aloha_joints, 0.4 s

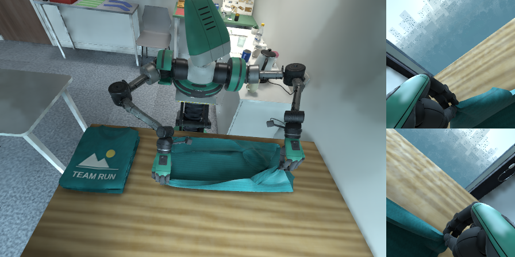R joints 96 42 -85 96 -133 67 -120, 658 -135 70, 13 -1 -99, 99 1 13, 0, tips 17 47 121, 22 58 126, 5 55 124, -12 50 122, -28 52 110. L joints -22 113 38 101 82 -49 38, 612 368 178, 13 1 -99, -99 -6 -13, 0, tips 16 -48 121, 24 -56 126, 4 -54 125, -13 -50 122, -28 -52 109. Torso joints 163. Base. Camera 989 -81 829, -64 6 -76, -2 99 10
[-0.379, 1.975, 0.657, 1.759, 1.439, -0.851, 0.667, 0.00, 0.016, -0.048, 0.121, 0.024, -0.056, 0.126, 0.004, -0.054, 0.125, -0.013, -0.050, 0.122, -0.028, -0.052, 0.109, 1.684, 0.735, -1.479, 1.675, -2.320, 1.163, -2.087, 0.00, 0.017, 0.047, 0.121, 0.022, 0.058, 0.126, 0.005, 0.055, 0.124, -0.012, 0.050, 0.122, -0.028, 0.052, 0.110, 0.163, 0.000, 0.000, 0.000]

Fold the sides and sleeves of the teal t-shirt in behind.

[-0.319, 1.873, 0.627, 1.865, 1.359, -0.874, 0.684, 0.00, 0.018, -0.067, 0.111, 0.020, -0.039, 0.118, 0.005, -0.047, 0.121, -0.013, -0.050, 0.122, -0.028, -0.052, 0.109, 1.677, 0.771, -1.479, 1.741, -2.364, 1.161, -2.043, 0.00, 0.019, 0.066, 0.111, 0.020, 0.040, 0.119, 0.005, 0.048, 0.121, -0.012, 0.050, 0.122, -0.028, 0.052, 0.110, 0.163, 0.000, 0.000, 0.000]
